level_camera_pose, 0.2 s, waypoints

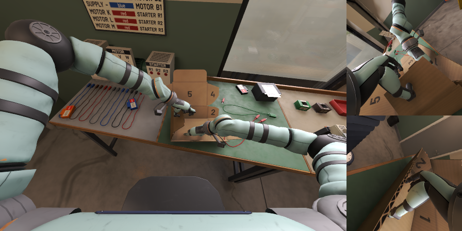R 110 570 295, 0 94 35, -100 0 0, 57, tips 13 -9 102, 13 86 105, 5 36 63. L 55 456 333, 14 99 0, -99 14 0, 26, tips 14 -13 90, 13 -65 91, 5 -37 63. Base. Head 0 50. Camera 1433, 0 80 59, 100 0 0
R527643324500594535400500500057t500500500i500500500m500500500 L514614333514599500401514500026t500500500i500500500m500500500 B500500500 E500500

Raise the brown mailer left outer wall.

R528645324500594534400501500042t504503500i503488503m500500501 L512612334514599500401514500025t501500500
